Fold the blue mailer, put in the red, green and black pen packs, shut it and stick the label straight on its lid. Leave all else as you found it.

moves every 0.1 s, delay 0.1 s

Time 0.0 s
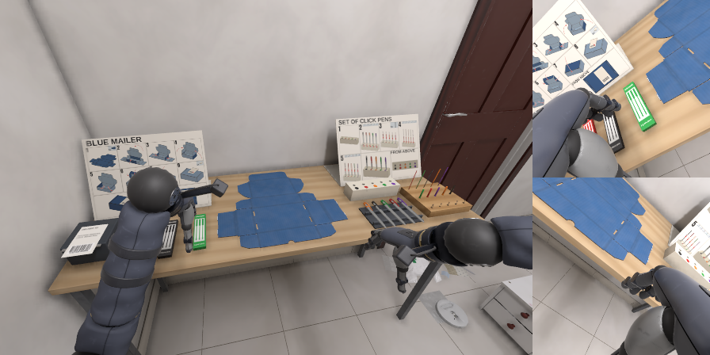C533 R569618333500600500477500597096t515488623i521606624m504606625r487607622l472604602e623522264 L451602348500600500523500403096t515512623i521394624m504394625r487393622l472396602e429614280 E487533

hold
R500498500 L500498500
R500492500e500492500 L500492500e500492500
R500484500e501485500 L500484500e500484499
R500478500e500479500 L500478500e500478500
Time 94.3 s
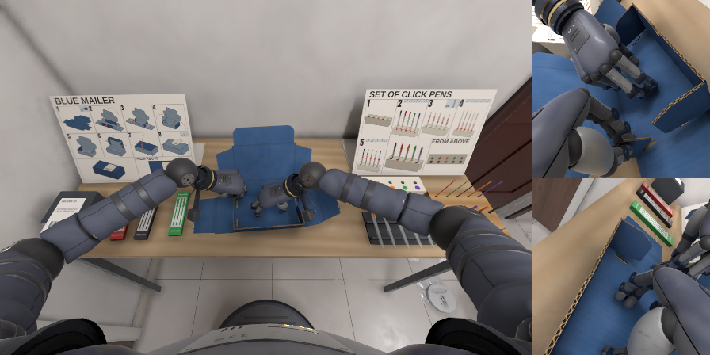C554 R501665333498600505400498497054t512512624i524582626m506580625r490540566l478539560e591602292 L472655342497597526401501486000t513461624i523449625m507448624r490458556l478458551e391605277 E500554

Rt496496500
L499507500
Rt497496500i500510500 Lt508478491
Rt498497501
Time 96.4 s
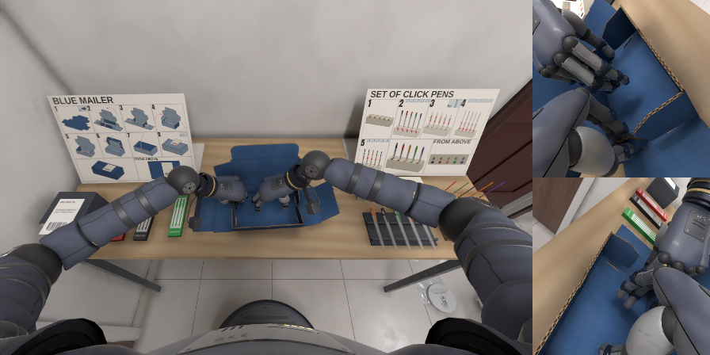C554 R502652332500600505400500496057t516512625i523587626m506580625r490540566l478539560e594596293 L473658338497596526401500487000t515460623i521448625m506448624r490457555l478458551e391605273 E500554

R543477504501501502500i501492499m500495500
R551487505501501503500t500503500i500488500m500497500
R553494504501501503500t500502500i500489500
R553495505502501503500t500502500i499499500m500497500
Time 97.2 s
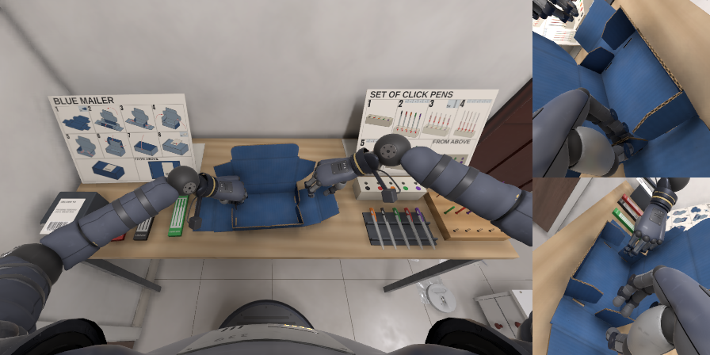C554 R541639335491599511400491499021t515532623i523571625m506565624r490540564l479539558e620584274 L473658339497596527401500487000t515460623i521448625m506448624r490457555l478458551e391606274 E500554

R549518505501501505500t500493501i501501501m500504501
R544523505502501505500
R529529503
R510535501
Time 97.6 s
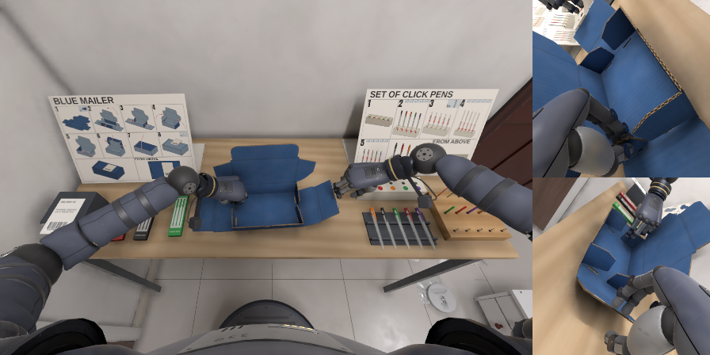C554 R561645337484598513401483500029t515525624i524570625m506569625r490540566l479539559e625582266 L473658339497596527401500487000t515460623i521448625m506448624r490457555l478458551e391606274 E500554

R498529500500500500500
R497514500
R499503501
hold
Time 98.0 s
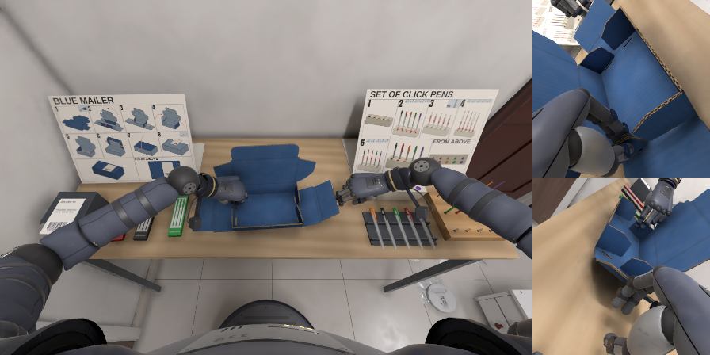C554 R564656337483597514402482500031t515524624i524570625m506570625r490540566l479539559e623587265 L473658339497596526401500487000t515460623i521448625m506448624r490457555l478458551e391606274 E500554

hold
hold
Lt507468483i498517491
R500499500
R500499499
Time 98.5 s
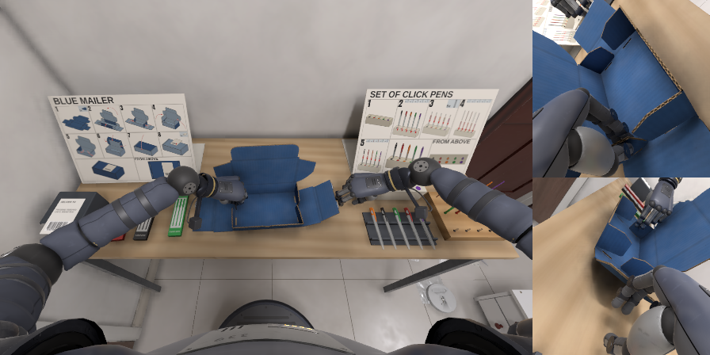C554 R564656337483598514402483500031t515524624i524570625m506570625r490540566l479539559e623587265 L473658339497596527401500487000t515460623i522448625m506448624r490457555l478458551e391606274 E500554

Li496514493
hold
hold
R487504501500500503500t500497500i500503500m500503500 Lt507467483
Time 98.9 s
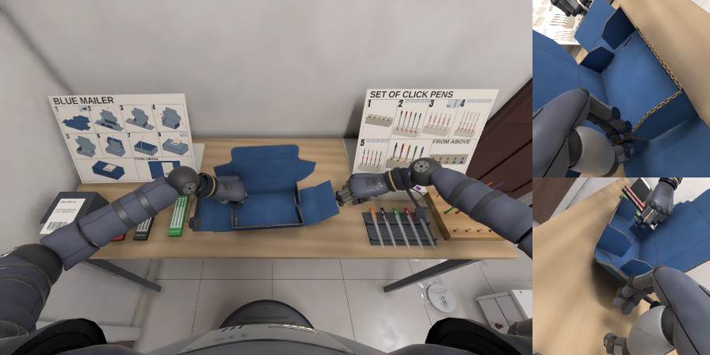C554 R564656337483598514402483500031t515524624i524570625m506570625r490540566l479539559e623587265 L473658339497596527401500487000t515460623i526448625m506448624r490457555l478458551e391606274 E500554

R475507500500500507500 Lt507467482
R469509499500500508500
R470508499500501508500t500496500i500503500m500505500e491513504
R471498500500501510500t500496500i500504500m500506500
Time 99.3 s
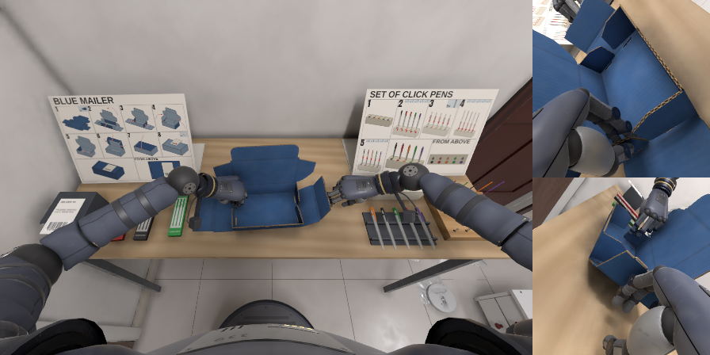C554 R554658337474595514404474500036t515521624i524573625m506572625r490540566l479539559e620591266 L473658339497596527401500487000t515460623i526448625m506448624r490457555l478458551e391606274 E500554

R475487500500500512500m500506500
R476483499500500513500
R475485498500500514500
R474489498500500515500 L499504500
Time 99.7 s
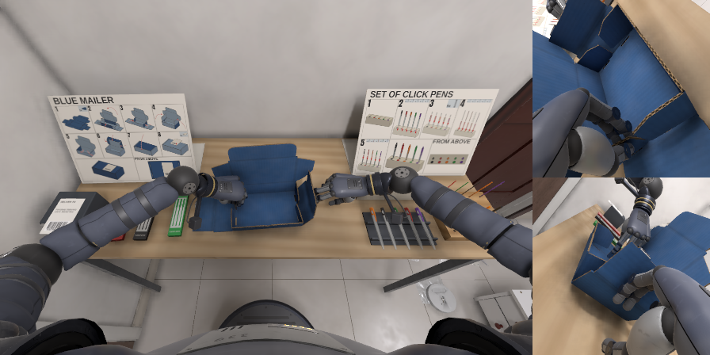C554 R542653336458589515410457501044t515518624i524576626m506577625r490540566l479539559e618595266 L473658339497596527401500487000t516460623i526448625m506449624r490457555l478458551e391606274 E500554

R474492499500500516500t500498500i500501500m500504500 L499503501t507466482i494515493
R472497499500500513500 L499503501
R471500499500500508500i500503500m501500500e487512504
R471503500498498502500i500504500m500498500
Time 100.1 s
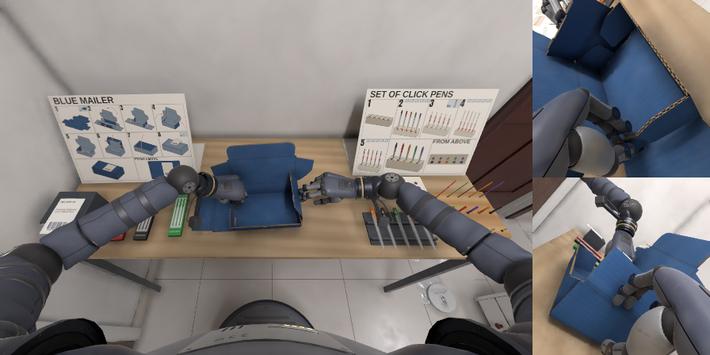C554 R530650335441579515420440501045t515516624i524573625m506580625r490540566l479539559e613602265 L472658339497596527401500487000t516460624i526448625m506449624r490457555l478458551e391605274 E500554

R473506500496497496500t500501500m500497500 Li494517492m499511494
R479508500496498489500i500509501 L501504499m499508495
R487508500498499483500t500503500i500506502m500498501 Li495520490m500506497
R493511500500500480500t501505500i500501502m500498500r500500499 Li499524488m500505497
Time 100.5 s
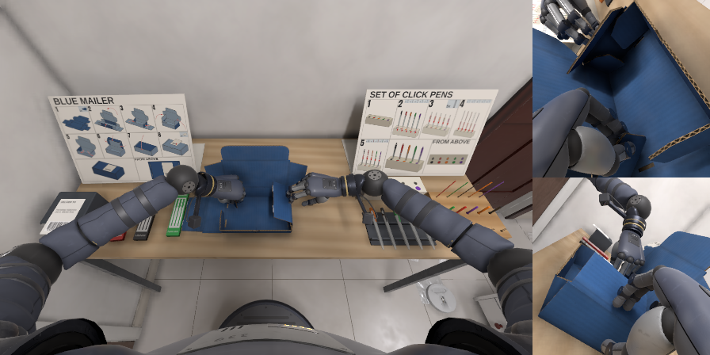C554 R522651335447584509415447501042t515517624i523571624m506576625r490540566l479539559e609603270 L472658340496596527401500486000t517459624i518445626m505452623r490457555l478459550e391605274 E500554

R495511500500500480500t501512499i500495501m500495499r500500497l500500498
R499514500500501479500t502522495i499486498m499491498l501500497 Lt503467482i496522489m499507496
R501518500499501478500t502523494i499484497m499489498r500500497e499482522 Li496522489m500506497
R503521500499500478500t501510497i499489498m500494499r500500497l501501497e496484522
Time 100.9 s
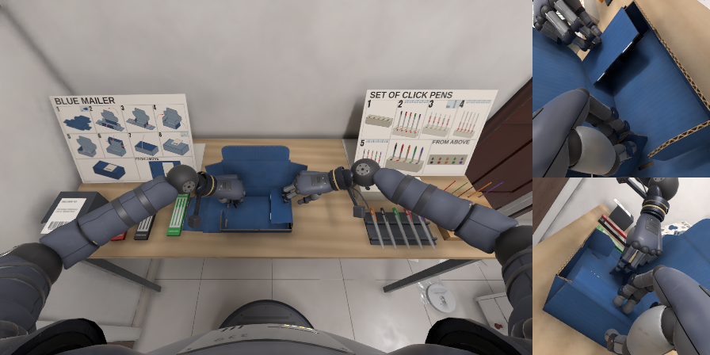C554 R520651336470595510405469501023t516533622i523572625m506570622r490540563l479539557e611596279 L472658341496596527401500486000t519460624i524446626m505452623r490457555l478458551e391605275 E500554

R506523501499500479500t499495502i500495500m500500502r500500497e493488519 Lt501466482i494520491m500505498
R511526501499501480500t498485504i500500501m500505503
R513528501499501482500t499486504i500501502m500506504r500501499 Li495520490m499506497
R513529501499500487500t500492502m500505503r500501501l500500501
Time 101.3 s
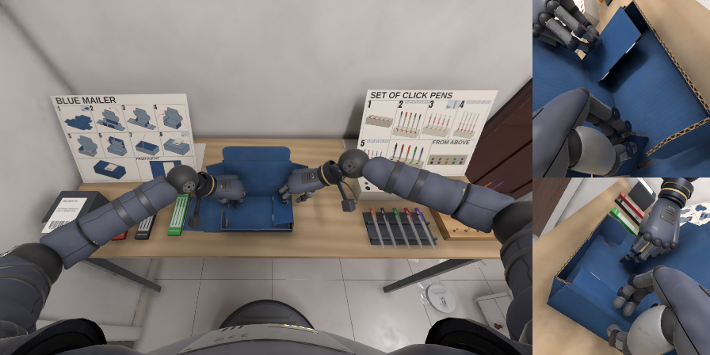C554 R520650337491599509400490501023t516531623i523570623m506568622r490540561l479540555e610589287 L472658341496596527401500486000t519461624i526447626m506452623r490457555l478458551e392606275 E500554

R513530501499500491500t500497500
Lt501466481i496521489m499505497
Rr500500501l500500501
hold
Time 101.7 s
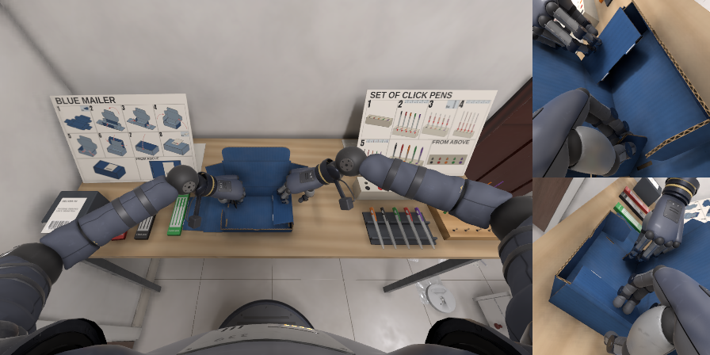C554 R520650337493599509400493501030t516526623i523570623m506571624r490541562l479540556e609588289 L472658341496596527401500486000t518460624i522446626m505452623r490457555l478458551e392606275 E500554

Lt501466482i496522489m501503498
hold
hold
Lt500466482i495520490m500505498
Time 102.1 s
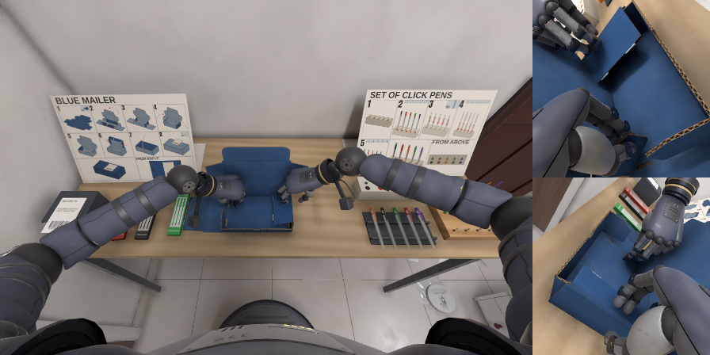C554 R520650337493599509400493501030t516526623i523570623m506571624r490541562l479540556e609588289 L472658341496596527401500486000t518461624i524446626m506452623r490457555l478458551e392606275 E500554

hold
hold
hold
Lt498466482i494519491
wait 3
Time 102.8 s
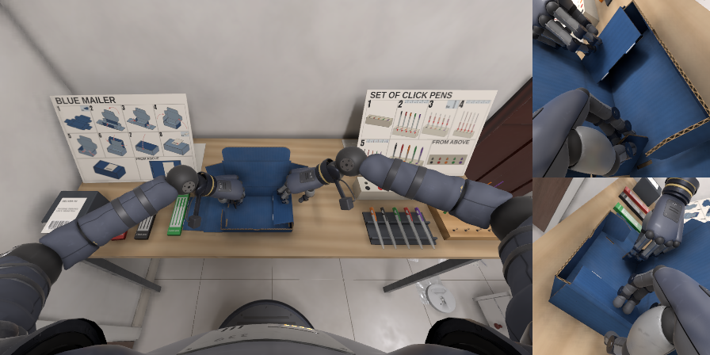C554 R520650337493599509400493501030t516526623i523570623m506571624r490541562l479540556e609588289 L472658341496596527401500486000t518461624i526447626m507452624r490457555l478458551e392606275 E500554

hold
Lm499503498
hold
hold
hold
Lt497465481m499502499
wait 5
Lt496465481m501501500
hold
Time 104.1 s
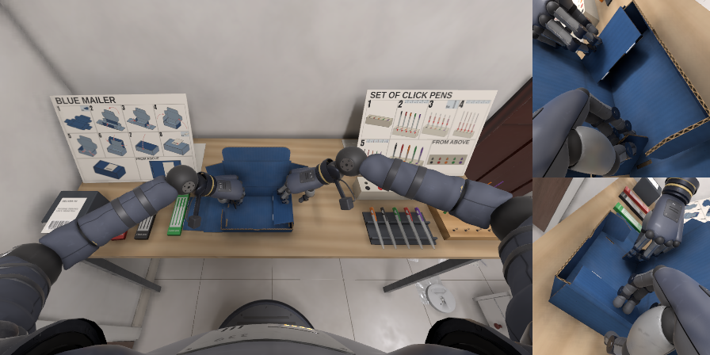C554 R520650337493599509400493501030t516526623i523570623m506571624r490541562l479540556e609588289 L472658341496596527401500486000t518461624i526446626m505452624r490457555l478458551e392606275 E500554

hold
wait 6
Lt495465481i493520490
hold
hold
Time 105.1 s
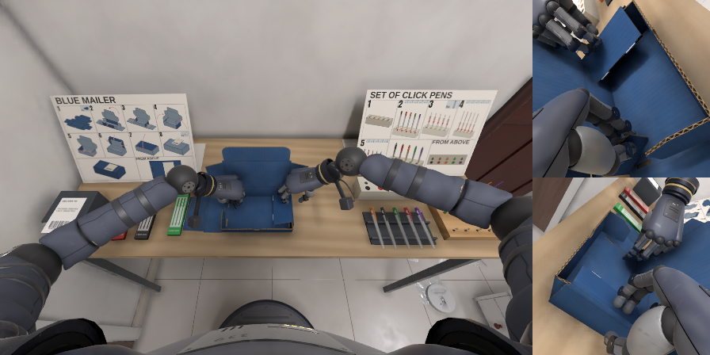C554 R520650337493599509400493501030t516526623i523570623m506571624r490541562l479540556e609588289 L472658341496596527401500486000t518461624i525446626m506451624r490457555l478458551e392606275 E500554

Lt495466481i494522489
hold
R513529500500501494500r500500499
R511526497500502499500l500500499
R510523494500503504500
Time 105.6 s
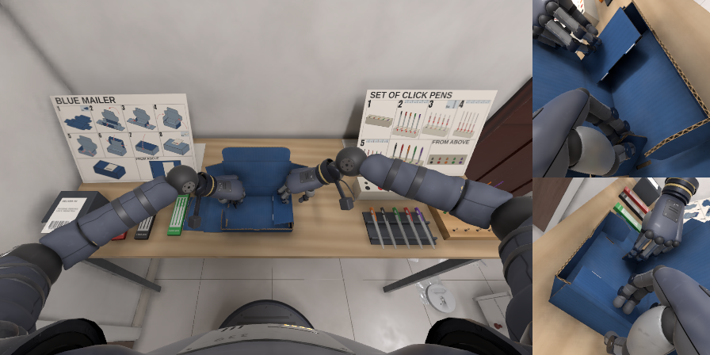C554 R520650337493599509400493501030t516526623i523571623m506571624r490541562l479540556e609588289 L472658340496596527401500486000t517460624i523446626m506451624r490457555l478458551e392606275 E500554

R507519490499504507500r500500499 L505503501
R505515489499504508500
R498504495501503507500t500498501i501498500r500500501l501500501 Lt498468483m499509496
R493504497502501505500t500497501i501501500m500501500r500500502l501499503 L499503499500500500500
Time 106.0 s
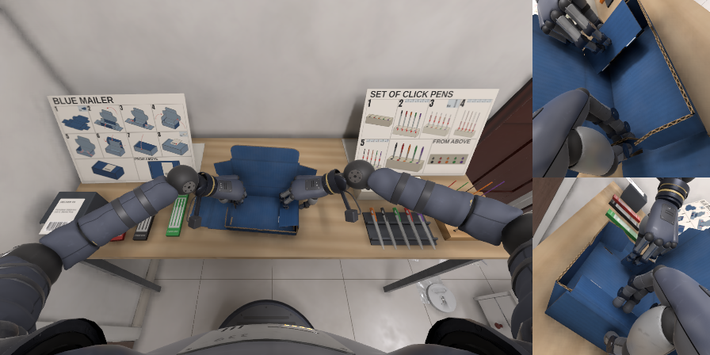C554 R520653332480598509402479507031t515525623i523571625m506572625r490541561l478540555e612591280 L472658339496597526401500486000t513459623i523448625m507446626r490457555l478458551e391605274 E500554

R490505498501500505500t500496501i501503500r500498503 Lt500468483i495519490m499511495
R490506498500500505500t500498500i500504500r500499503l500499503
R489507499501500504500t500501500
R487508498t500503500m500497501r499501502 Li495517491
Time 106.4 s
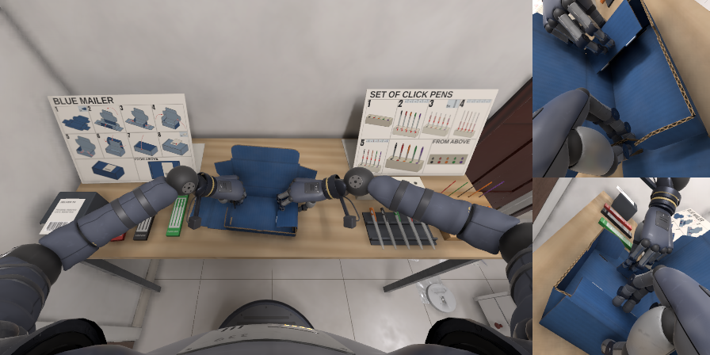C554 R517654331472596510404471507042t515516624i524573625m506573625r491539564l479539558e612594278 L472658339497596527401500486000t513460624i524449625m507447626r490457555l478458551e391605274 E500554

R489506499500499496500t502519497i499494499m500495499r500501500l500500499
R494504500499499491500t503535492i499486497m500489496r500500498l501500497e495491516
R497504501499500489500t504545486i498482496m500485494r500500497 Lt501467482i496519490m498508496
R498503501499500488500t503540487r500500497l501501497
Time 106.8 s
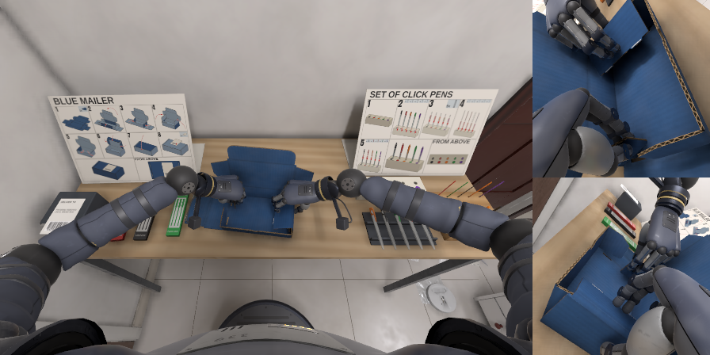C554 R513656330477597510403476507040t515516624i523571625m506571624r490540565l479539558e609594282 L472658340496596527401500486000t513460624i523448625m507449626r490457555l478458551e390605274 E500554

R499504501499500485500t503539487r500500497l501500497 L502503500
R501506501499500483500r500500497l500500498
R502507502500501487500t502533490i499488497m500490497r500500497l500500498 Li496521489
Rt501527493i499491498m500493498l500501498
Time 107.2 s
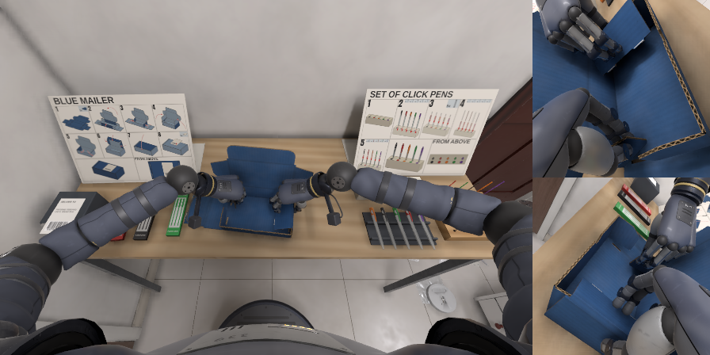C554 R513655331494599509400493507037t516518625i523570624m506569624r490540561l479539555e606590288 L472658340496596526401500486000t513460624i522447625m506448626r490457555l478458551e391606274 E500554

R504508502500500495500t501522495i500494499m500496499r499501498
Rt500516497i500497500m500499500r499502499l500501500 Lt502467482i495519490
Rt500510499i500499501m500501501r500501501l500500501 L502503499
L501503499499502500500
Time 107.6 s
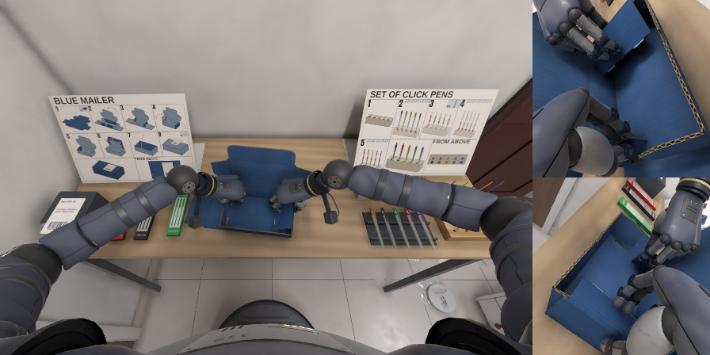C554 R513655331497600509400497507037t516517625i524570624m506569623r490541558l479540553e606590289 L472658340496596527401500486000t514460624i524448625m506449626r490457555l478458551e391606274 E500554

Rt500509499r500500503l500499503 L499502500499505500500i494517491
L496502501499508500500
L494501503499509500500e496491507
Rr500500501 L493500504499510501500
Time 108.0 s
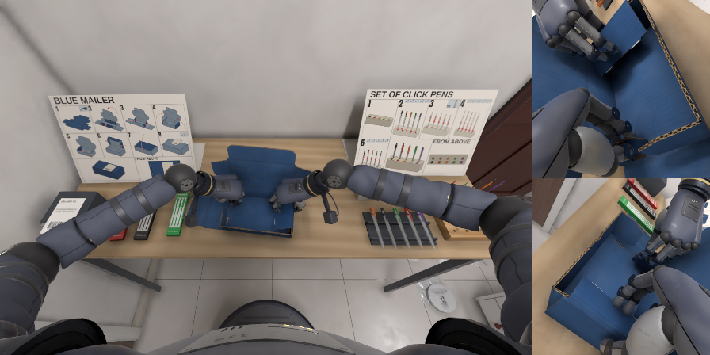C554 R514655331498600509400498507039t516517625i524572625m506570624r490541561l478540556e606590289 L471658340498596527400500491000t514460624i525448625m506448626r490457555l478458551e390604275 E500554

L493500505499510501500i494518491m499509495
L493501505499508500500t500476489i496513494m499507496
L496501505500505500500t500493498i499504499m500502499
L498501503t500501500i500499500m501500500
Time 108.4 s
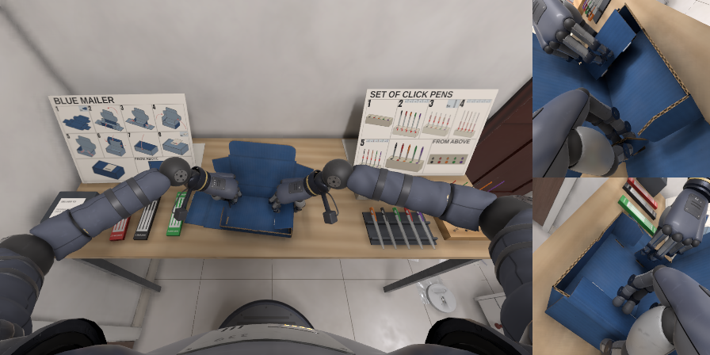C554 R514655331498600509400498507039t516517625i523572625m506570624r490541562l478539556e605590290 L468657341501597526400500504000t514460623i524448625m505447626r490457555l478458551e389601277 E500554

Lt500502500i499497500m500498500
L500502503t500503500i500496500m500497500
Lt500504499i501495500m500495499r500500501
Lt501510500i500490500m500489499r500501502l500501501
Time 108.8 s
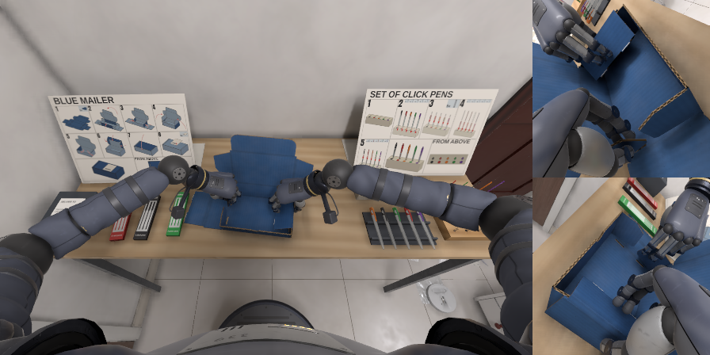C554 R513655331498600509400498507039t516517625i524572625m506570624r490541562l478539556e605590289 L468657341501597526400500506003t514463624i525446625m506445626r490457555l478458551e389601277 E500554

Lt501507500i499491500m500491499r500502506l501502505
Lr500501504l501501504
Lm500499500r500501507l501501506
hold
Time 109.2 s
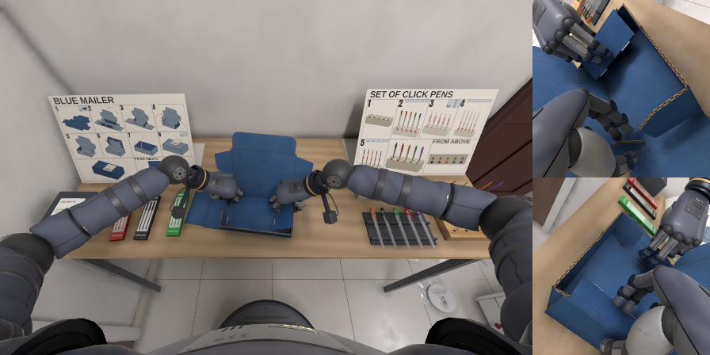C554 R513655331498600509400498507039t516517625i524572625m506570624r490541562l478539556e605590289 L468657341501597526400500506020t515471624i524436625m506435625r490459560l478460554e389601277 E500554

Lr500501505l500501504
L500500501r500500502l500500502
hold
L500500501
L500500501
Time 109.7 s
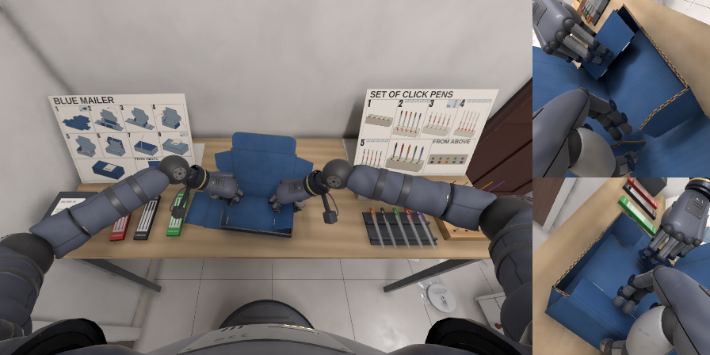C554 R513655331498600509400498507039t516517625i524572625m506570624r490541562l478539556e605590289 L468657341501597526400500506021t515471624i524436625m506435625r490460566l478461559e389601277 E500554

L500496501t500505500i500495500m500495500
L500484500
L499473498499499500500t500505500i500494500m500495500
L496473498495496499500t500507500i500493500m500493500
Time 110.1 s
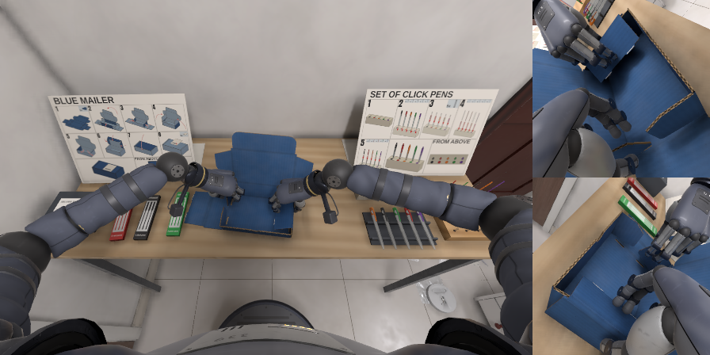C554 R513655331498600509400498507039t516517625i524572625m506570624r490541562l478539556e605590289 L468652341501597526400500505029t515475624i524431625m506431625r490459566l478461559e388600277 E500554

L492480498490492498500
L490489500487489497500
L490496500486488497500
L489499500485488497500
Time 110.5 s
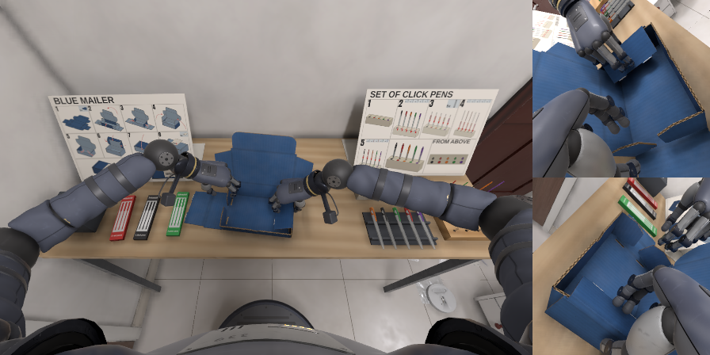C554 R513655331498600509400498507039t516517625i524572625m506570624r490541562l478539556e605590290 L464645339502599512400503493041t515481624i524425625m506425625r490459566l478461559e385596278 E500554

L489499500486488497500
L489499500486488497500
L489500500486488497500
L489499500486488497500
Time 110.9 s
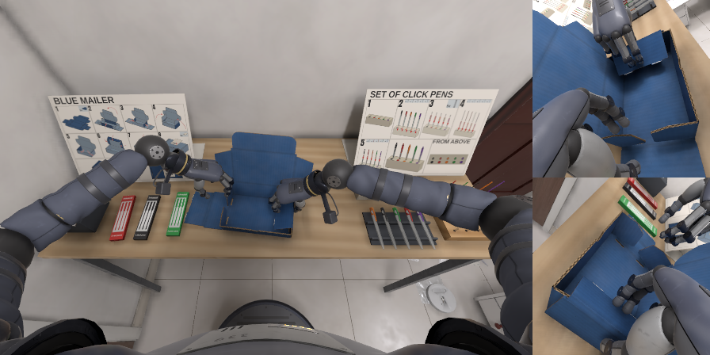C554 R513655331498600509400498507039t516517625i524572625m506570624r490541562l478539556e605590289 L460644338506599492403504474042t515481624i524425625m506425625r490459566l478461559e384595277 E500554

L489500500486488497500
L488500500486488497500
L489500500487489497500
L494500501492493498500
